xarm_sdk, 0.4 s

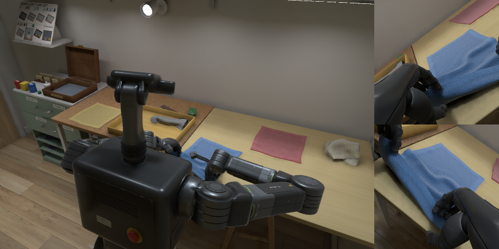R 415 -74 774, -12 21 -97, 98 20 -7, 36, tips 15 21 124, 21 72 125, 4 72 125, -12 73 122, -27 74 109. L 452 102 813, 18 -16 -97, -97 16 -20, 29, tips 15 -24 124, 21 -69 125, 4 -69 126, -13 -70 122, -28 -71 110. Base. Camera -379 -359 1602, 76 36 -54, 43 -90 -1
right.set_servo_cartesian([415.4, -74.1, 774.1, -175.6, -13.0, 100.6])
right.set_gripper_position(322)
right.move_thumb(15.3, 20.9, 123.9)
right.move_index(21.0, 72.4, 125.4)
right.move_middle(3.9, 72.2, 125.2)
right.move_ring(-12.2, 72.5, 122.1)
right.move_little(-27.4, 74.5, 109.2)
left.set_servo_cartesian([451.8, 101.6, 813.0, -168.2, -7.1, -101.1])
left.set_gripper_position(260)
left.move_thumb(15.1, -24.4, 124.1)
left.move_index(20.6, -68.7, 125.2)
left.move_middle(4.0, -68.9, 125.6)
left.move_ring(-12.7, -69.8, 121.7)
left.move_little(-27.7, -71.3, 109.5)
base.move(0.0, 0.0, 0.0)

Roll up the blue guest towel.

right.set_servo_cartesian([414.4, -76.6, 770.4, -174.8, -12.8, 100.0])
right.set_gripper_position(318)
right.move_thumb(15.4, 20.9, 123.9)
right.move_index(20.9, 71.7, 125.4)
right.move_middle(3.2, 71.2, 125.0)
right.move_ring(-13.2, 72.5, 121.1)
right.move_little(-27.5, 74.2, 109.2)
left.set_servo_cartesian([444.9, 93.1, 804.4, -171.4, -7.8, -100.1])
left.set_gripper_position(255)
left.move_thumb(15.0, -24.9, 124.1)
left.move_index(18.7, -67.0, 124.6)
left.move_middle(4.3, -69.4, 125.7)
left.move_ring(-12.7, -68.9, 121.7)
left.move_little(-27.1, -70.6, 109.5)
